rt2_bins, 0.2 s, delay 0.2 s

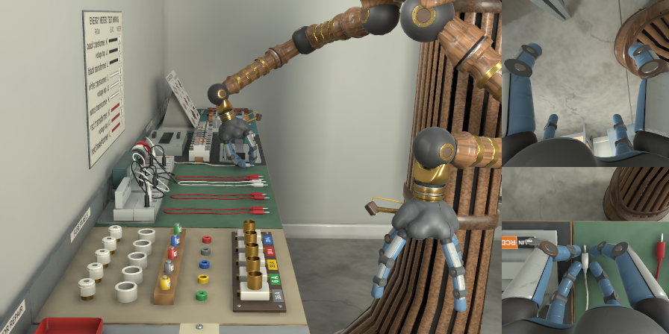R 493 -498 24, -40 0 -92, 64 72 -28, 31, tips 0 -26 179, 25 0 178, 1 25 178, -24 -1 178. L 157 597 51, 0 0 -100, 45 -89 0, 195, tips 0 110 179, 110 0 179, 0 -110 179, -110 0 179. Base. Camera 550 1700 576, -3 -97 -25, -100 3 3

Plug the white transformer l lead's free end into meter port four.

0 128 128 127 128 128 128 226 128 130 128 126 128 128 128 126 128 131 128 128 128 128 128 128 128 128 0 128 128 128 128 128 128 128 128 128 128 128 128 128 128 128
